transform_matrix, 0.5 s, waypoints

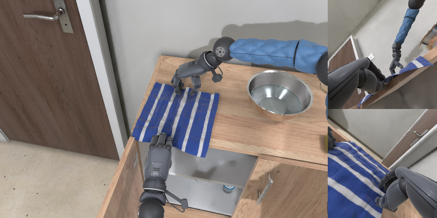R 645 -526 817, 2 0 -100, 96 26 2, 27, tips 17 26 123, 26 69 125, 6 70 125, -14 68 121. L 597 -317 805, 38 -86 -34, -14 31 -94, 0, tips 12 -43 123, 24 -49 124, 6 -54 128, -13 -47 121. Camera 339 95 1513, 36 -55 -75, -85 -52 -2
right matrix: -0.263 0.965 0.020 0.645 0.965 0.263 0.003 -0.526 -0.003 0.020 -1.000 0.817; gripper: 0.027; thumb: 0.017 0.026 0.123; index: 0.026 0.069 0.125; middle: 0.006 0.070 0.125; ring: -0.014 0.068 0.121
left matrix: -0.913 -0.142 0.382 0.597 -0.408 0.311 -0.859 -0.317 0.003 -0.940 -0.342 0.805; gripper: 0.000; thumb: 0.012 -0.043 0.123; index: 0.024 -0.049 0.124; middle: 0.006 -0.054 0.128; ring: -0.013 -0.047 0.121

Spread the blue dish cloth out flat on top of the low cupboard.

right matrix: -0.261 0.965 0.018 0.643 0.965 0.261 0.002 -0.527 -0.003 0.018 -1.000 0.812; gripper: 0.000; thumb: 0.019 0.050 0.116; index: 0.024 0.053 0.121; middle: 0.006 0.061 0.123; ring: -0.013 0.061 0.121
left matrix: -0.913 -0.143 0.382 0.597 -0.408 0.312 -0.858 -0.317 0.004 -0.939 -0.343 0.804; thumb: 0.022 -0.077 0.106; index: 0.022 -0.029 0.114; middle: 0.006 -0.038 0.119; ring: -0.012 -0.048 0.121
